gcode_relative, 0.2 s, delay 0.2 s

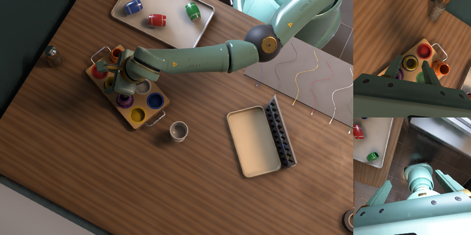R 412 17 230, 0 0 -100, 0 -100 0, 110. L 739 397 62, 47 -17 -87, -33 -94 0, 52. Camera 680 843 1324, -8 -24 -97, -99 16 4

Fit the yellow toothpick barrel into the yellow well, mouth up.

T2 G91 G1 X0.2 Y0.9 Z-5.7
